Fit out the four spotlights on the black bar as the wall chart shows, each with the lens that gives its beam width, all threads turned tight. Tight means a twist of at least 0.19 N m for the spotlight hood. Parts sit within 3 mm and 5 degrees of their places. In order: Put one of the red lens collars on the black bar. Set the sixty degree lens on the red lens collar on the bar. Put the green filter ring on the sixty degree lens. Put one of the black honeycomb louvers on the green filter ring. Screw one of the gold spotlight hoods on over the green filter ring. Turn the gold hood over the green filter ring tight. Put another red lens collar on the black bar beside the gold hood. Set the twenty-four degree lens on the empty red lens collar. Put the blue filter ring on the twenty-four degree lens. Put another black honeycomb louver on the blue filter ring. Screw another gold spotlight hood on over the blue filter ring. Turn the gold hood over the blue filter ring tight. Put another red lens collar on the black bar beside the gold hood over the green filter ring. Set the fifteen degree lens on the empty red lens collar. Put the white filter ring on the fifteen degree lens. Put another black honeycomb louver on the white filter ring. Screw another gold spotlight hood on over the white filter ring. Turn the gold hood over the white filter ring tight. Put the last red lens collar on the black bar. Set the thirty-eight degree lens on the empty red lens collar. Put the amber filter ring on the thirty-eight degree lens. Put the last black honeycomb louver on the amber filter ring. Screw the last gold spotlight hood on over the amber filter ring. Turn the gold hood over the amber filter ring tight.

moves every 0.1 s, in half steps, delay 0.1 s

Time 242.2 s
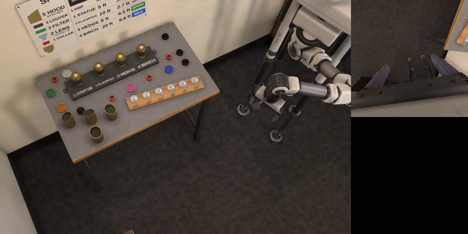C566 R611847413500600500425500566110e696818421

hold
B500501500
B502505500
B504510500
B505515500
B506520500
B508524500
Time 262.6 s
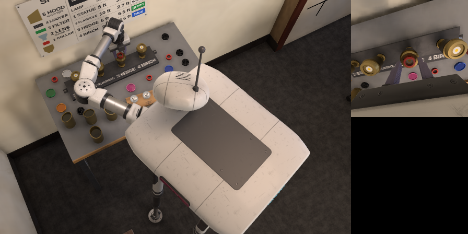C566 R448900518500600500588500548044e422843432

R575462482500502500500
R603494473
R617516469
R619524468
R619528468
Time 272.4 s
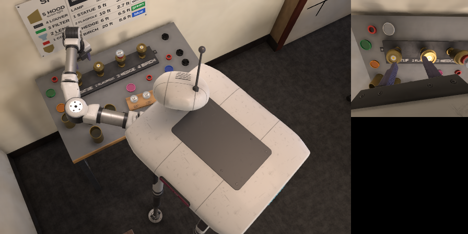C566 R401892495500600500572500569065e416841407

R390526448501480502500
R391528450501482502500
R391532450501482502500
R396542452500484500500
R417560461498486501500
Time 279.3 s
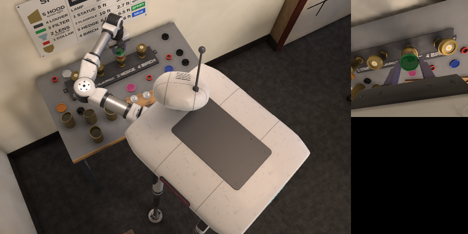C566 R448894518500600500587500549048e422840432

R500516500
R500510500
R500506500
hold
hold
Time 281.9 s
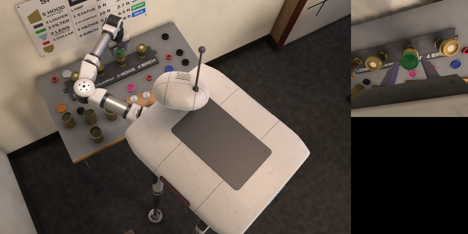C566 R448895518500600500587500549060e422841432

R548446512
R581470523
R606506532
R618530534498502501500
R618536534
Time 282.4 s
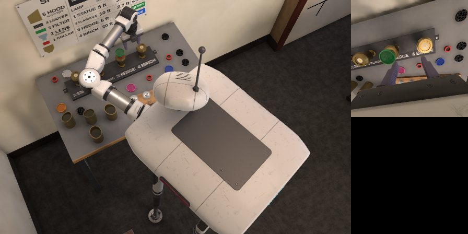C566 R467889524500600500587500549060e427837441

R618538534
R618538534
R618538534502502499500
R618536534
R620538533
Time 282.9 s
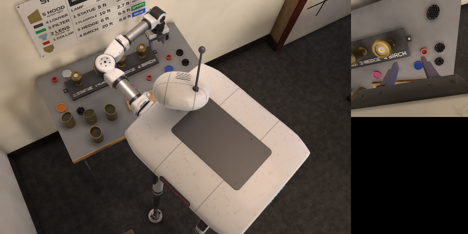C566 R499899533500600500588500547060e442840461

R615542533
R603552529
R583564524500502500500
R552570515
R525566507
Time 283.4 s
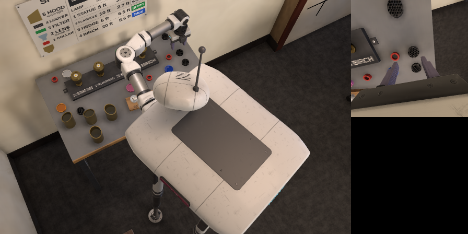C566 R526913541500600499589501547060e462847477

R506548504
R500530500502500499500
R500514500
hold
hold
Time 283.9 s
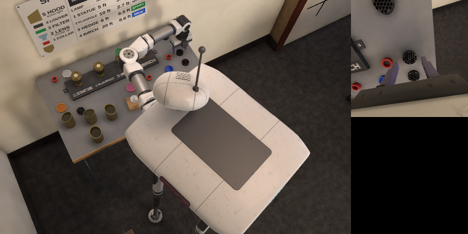C566 R528923542500600500589500546060e465853479

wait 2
R501506502
R500516504
R500524504
R499526503
R501518502
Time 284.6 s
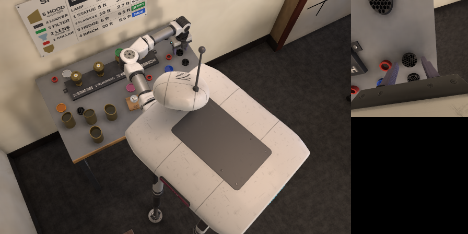C566 R528927542500600500589500547060e465855479

R501510502
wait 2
R500500500500500500474
hold
R500502500
hold
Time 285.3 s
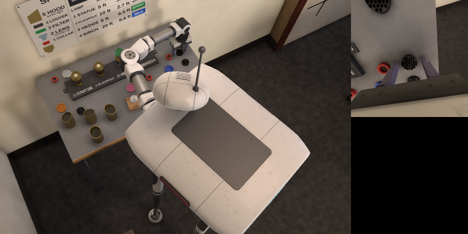C566 R528929543500600500589500547060e466856479

hold
hold
hold
hold
R500486500
R500468500
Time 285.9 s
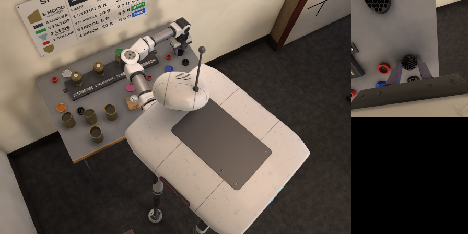C566 R528929543500600500589500546040e466856479

R497438499
R490412496
R463402489
R433406480
R406428472
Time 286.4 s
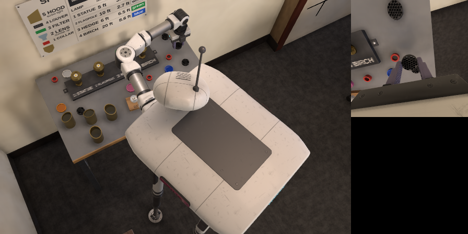C566 R522908541500600500589500546040e462847477

R389452466500498500500
R380466465e418490432
R377470464
R379472463
R379470463498498501500
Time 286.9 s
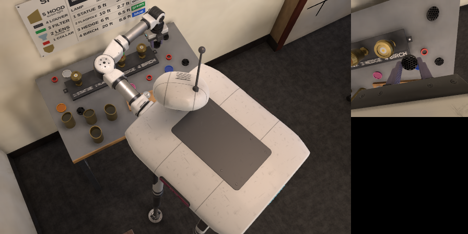C566 R492896531500600501588500547040e441840460

R379470463
R380470465
R384472466
R392478469
R411494474
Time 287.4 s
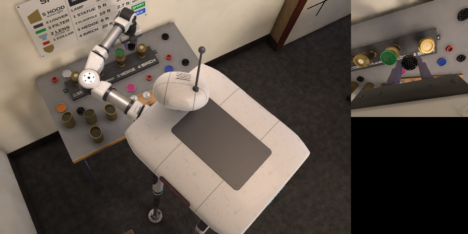C566 R460888522500600500588500548040e427837440

R433510480500498500500
R462520487
R485520495
R498514501
hold
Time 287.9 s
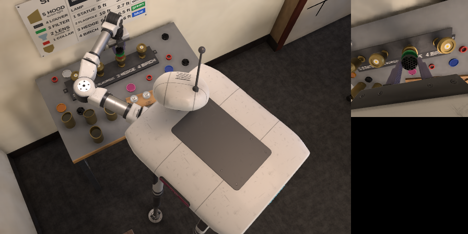C566 R447891518500600500587500549040e422839431

hold
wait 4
R500508500
R501516502
R501518502
R500512500
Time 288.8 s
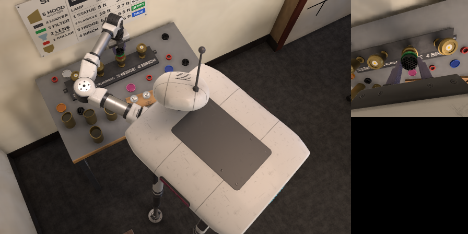C566 R448894518500600500587500549040e422840432

R500506500
R500502500
hold
hold
hold
R500502500500500500513
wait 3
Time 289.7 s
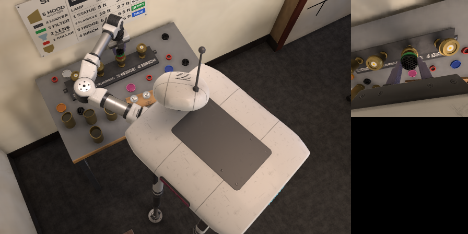C566 R448895518500600500587500549040e422841432

hold
hold
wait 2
R500486500500500500522
R500472496500494500500
R495462478500470500500
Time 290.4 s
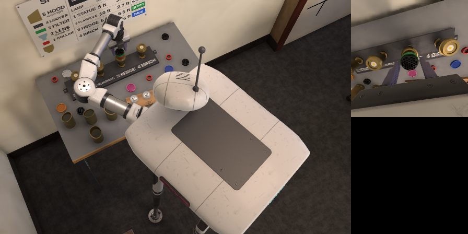C566 R448894518500600500587500549053e422840432

R490462459500442500500
R485474443500420500500
R486490434500406500500
R484500431498400501500
R484504431499400498500
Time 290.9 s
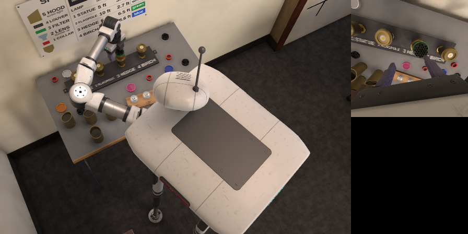C566 R445887506499600501547500588075e420834420

R484506431499400498500
R484506431500400500500
R484506431498400501500
R485506433500400500500
R485508433499400498500
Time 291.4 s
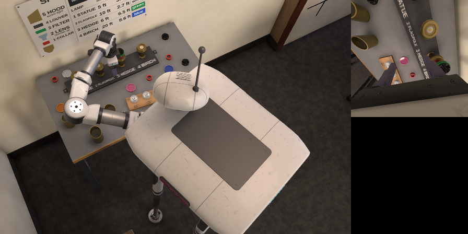C566 R441888488499600500457499590075e418828401

R484506431499400498500
R484506431498400501500
R484506431498400501500e516486429
R485508433500400500500e511514426
R483508431500400500500e515510427
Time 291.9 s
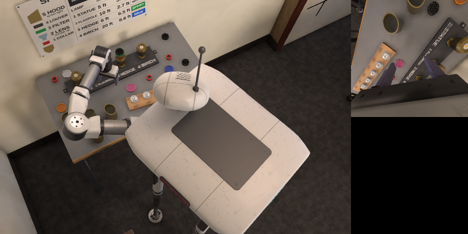C566 R437890469500600500402500519075e422823381

R484506431500400500500
R485506433498400501500e526496431
R485508433497400499500e524514432
R483508433499400498500e532504431
R484506431500400500500e543484432
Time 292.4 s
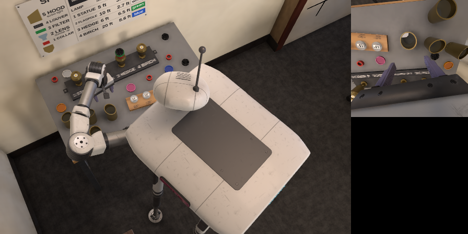C566 R433892451500600500427500432075e427824361

R486506430498400501500e542498433
R484506431498400501500e538516435
R483508433498400501500e542508439
R483508433500400500500e554484443
R485508433500400500500e559478448
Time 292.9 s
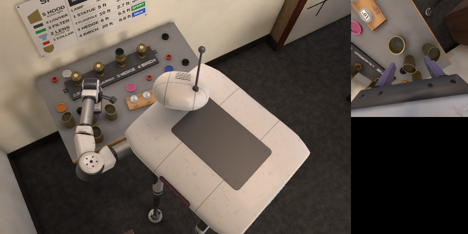C566 R429894432500600500512500401075e439825343

R486510434498406501500e548510448
R486514439498412501500e539526454
R488522451500428500500e534516467
R493526462499446498500e526504479
R496526480500468500500e513506488
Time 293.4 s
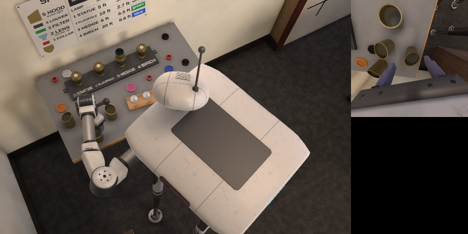C566 R425898415500600500582500442075e452826330

R497522493
R499514498
hold
hold
hold
hold
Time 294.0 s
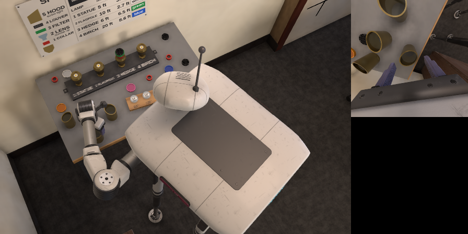C566 R424902412500600500589500454075e453827328

R500510500
R497522499
R497540497
R497554497
R499560498
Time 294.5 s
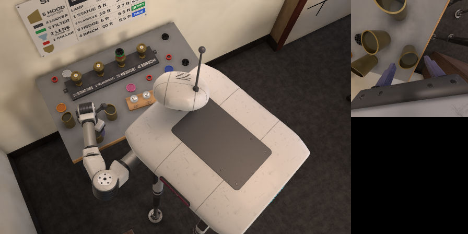C566 R424909412500600500589500454075e452829328

R500556500
R500548500
R500536500
R500524500
R500512500500498500472
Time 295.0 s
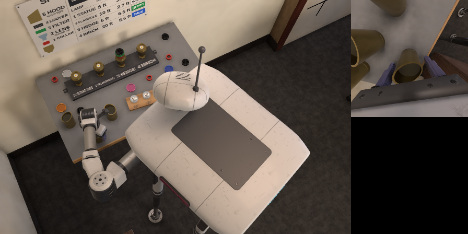C566 R424922412500600500589500454075e449836329

R500506500
hold
hold
R500500500
hold
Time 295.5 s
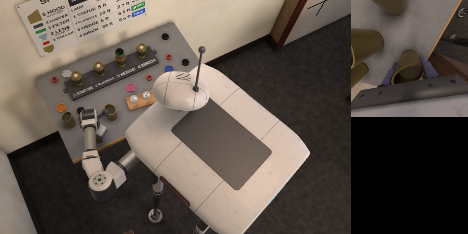C566 R424923412500600500589500455057e448837329

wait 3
R500488500
R500472500
R500446500
R500420500
R500400506e518454501
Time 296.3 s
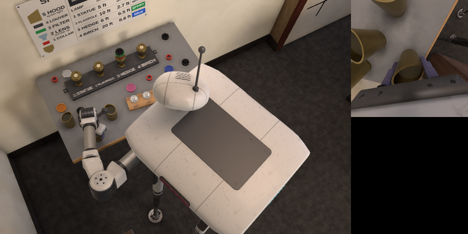C566 R424917412500600500589500455057e450834329

R502392516499502498500e510454509
R510404546499506498500
R519424577500508500500
R523452603500510500500
R525476613500510500500e413508592
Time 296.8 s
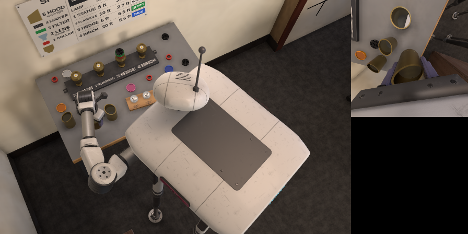C566 R426891421500600500588500452057e448821335

R526488617500510500500e410522602
R527490619500512500500e425504611
R527488619500512500500e442486617
R527488619503510501500e454488620
R526488617503510501500e465490620
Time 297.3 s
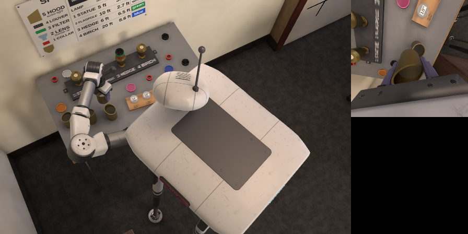C566 R433887453500600499582499443057e428820364

R526488617500512500500e473494624
R529488618500512500500
R527490619502510499500
R526488617503510501500
R526488615501512502500
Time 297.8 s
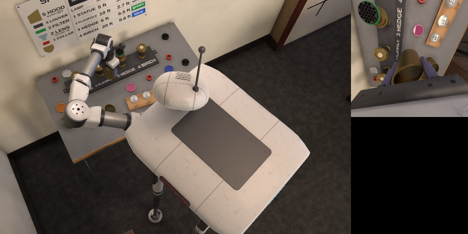C566 R440884485501600499576499435057e421819398

R524490611501510502500
R522494601502508499500
R518498581502508499500
R513504562503506501500
R505510539503504501500
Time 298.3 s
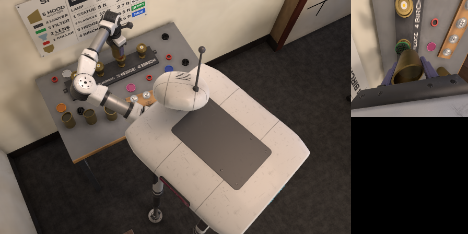C566 R447882513501600499570499428057e425820426

R502514516
R500510504
R500502500
hold
hold
hold
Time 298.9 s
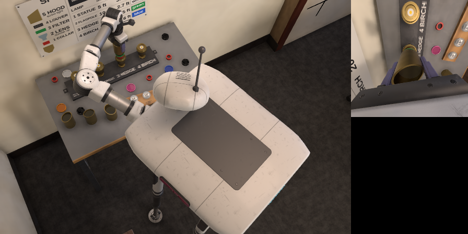C566 R448884518500600500569500427057e427822431

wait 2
R500508500
R500516500
R500522500
R500520500
R500514500
R500508500e496510502
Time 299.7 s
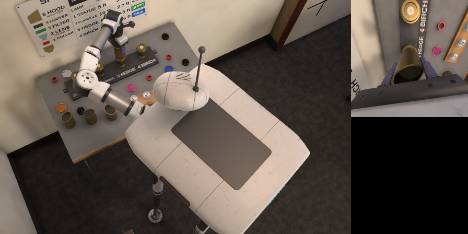C566 R448888518500600500569500427057e426824431

hold
hold
hold
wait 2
R500512500
R500526500
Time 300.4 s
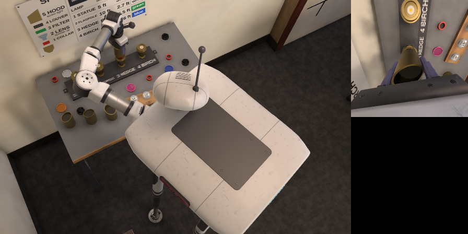C566 R448890518500600500569500427057e426825431

R500536500
R500538500
R501532497
R502520499
R500508500
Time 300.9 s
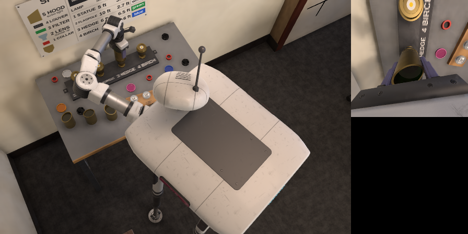C566 R448898518500600500569500427057e425829432

hold
hold
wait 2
R500506500500544500500
R500506500500590500500
R501506502500608500500
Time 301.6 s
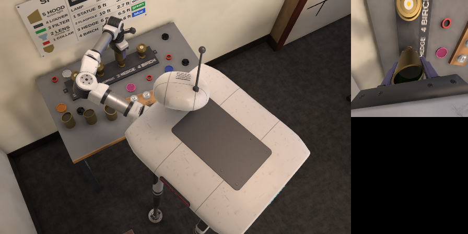C566 R448899518500600500559500419057e424830432

R501506502500608500500
R501506502500608500500
R501506502500608500500
R501504502499608498500
R501504502499608498500
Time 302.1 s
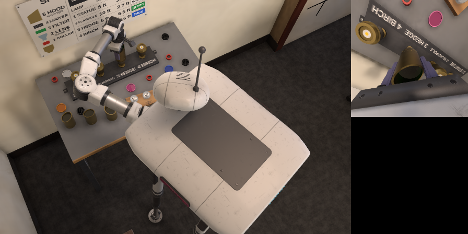C566 R448899518500600500465500406057e423834432

R501504502499608498500
R501504502499608498500
R501504502499610498500
R501504502499610498500
R501504502499608498500e498524505
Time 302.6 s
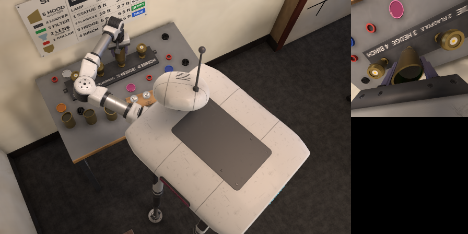C566 R448899518500600500402500479057e423837432

R501504502499608498500
R501504502499608498500
R501504502499608498500
R501504502499608498500
R501504502499608498500
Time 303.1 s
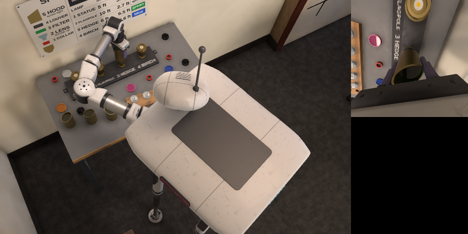C566 R448899518499600501429499571057e422841432

R501504502499608498500
R501504502499610498500
R501504502497610499500
R501504502497608499500
R501504502497608499500
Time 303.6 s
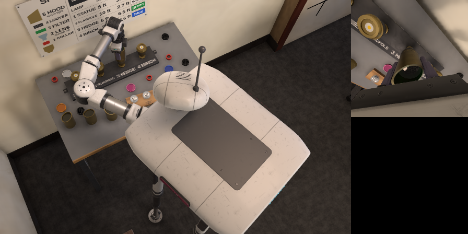C566 R448899518500600501522499598057e422843432

R501504502497608499500
R501504502497608499500
R501504502498608501500
R501504502498608501500
R501504502500602500500
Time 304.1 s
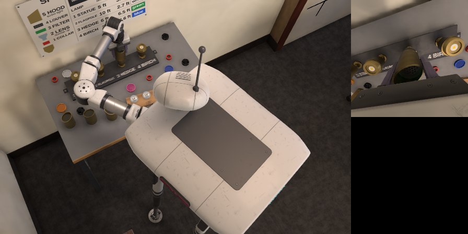C566 R448899518500600501594500535057e422845432

R501504502500564500500
R501504502498524501500e501508502
hold
hold
R500500500500500500500
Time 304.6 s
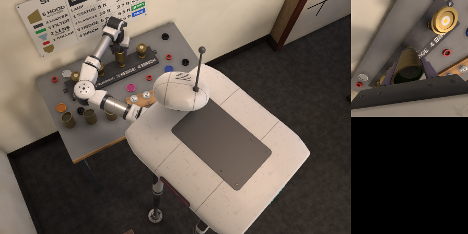C566 R448899518500600500599500487057e422846432

hold
hold
hold
hold
hold
hold
hold
R500500500500500500511
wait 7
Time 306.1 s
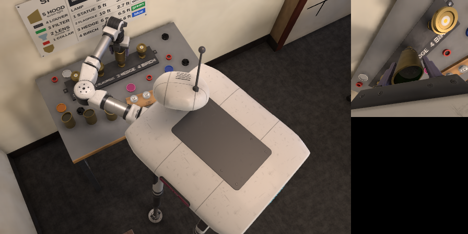C566 R448899518500600500599500487068e422846432

hold
R500502500498472501500
R500502500498428501500
R500502500500400500500
R500500500500390500500
R500498500500388500500
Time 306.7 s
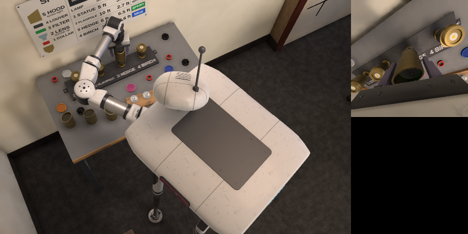C566 R448900518500600500595500531068e422845432

R500498500500390500500
R500500500500390500500
R500500500500390500500
R500500500500390500500e500498500
R502500499498390501500
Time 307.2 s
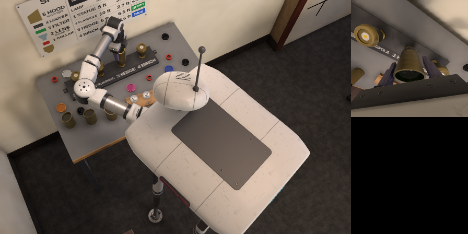C566 R448899518500600500531500595068e422843432

R502500499498390501500
R500500500500390500500
R500500500501390502500
R500500500501390502500
R500500500500390500500
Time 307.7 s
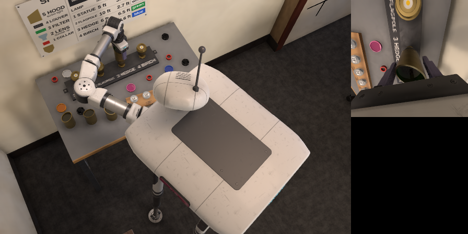C566 R448899518500600500427500569068e422841432

R498500501500388500500
R500500500500388500500
R500500500500390500500e501492497
R500500500500390500500
R500500500498390501500
